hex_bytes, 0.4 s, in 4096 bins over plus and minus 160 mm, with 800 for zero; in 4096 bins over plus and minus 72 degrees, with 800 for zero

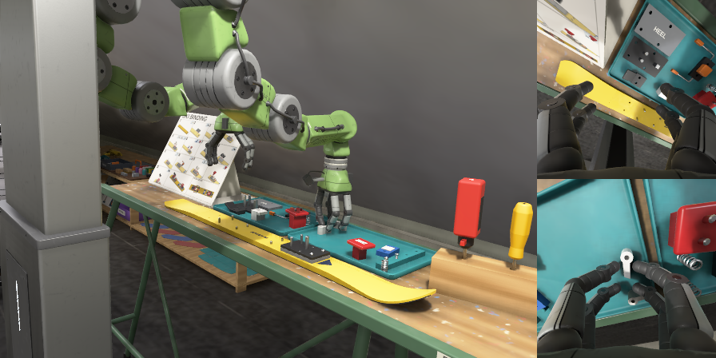R 182 362 1198, 0 100 0, -41 0 91, 17, tips 19 -16 147, 18 16 146, -18 17 147, -18 -17 146. L -105 239 1379, 0 100 0, 94 0 -33, 94, tips 18 55 147, 18 -55 147, -18 -55 147, -18 55 147. Base. Camera 1249, 1 20 98, 100 -4 0

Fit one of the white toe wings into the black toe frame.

7FE801849800800800DDE80080080080080080080080080080080080080080080080080080040C800800800800800800800800800800800800800800800
